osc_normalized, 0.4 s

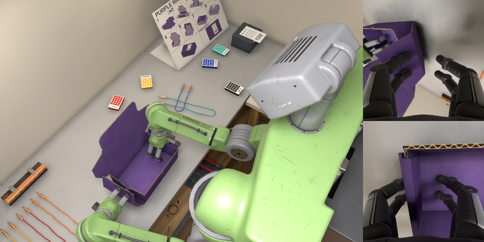R 489 -112 798, 1 -2 -100, -4 100 -2, 50, tips 19 -33 146, 18 34 147, -18 33 147, -18 -33 147. L 471 184 875, 32 -56 -77, 18 83 -53, 48, tips 18 32 147, 18 -32 147, -18 -32 146, -18 32 147. Base. Camera 1 453 2043, 33 -48 -81, -83 -56 0

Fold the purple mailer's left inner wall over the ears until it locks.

[0.000, 0.000, 0.000, 0.000, 0.000, 0.000, 0.10, 0.000, 0.000, 0.000, 0.000, -0.007, 0.001, 0.000, 0.000, 0.000, 0.000, 0.000, 0.000, 0.010, -0.348, -0.019, 0.059, 0.004, 0.025, 0.24, 0.000, 0.000, 0.000, 0.000, 0.000, 0.000, 0.000, 0.000, 0.000, 0.000, 0.000, 0.000, 0.000, 0.000, 0.000]
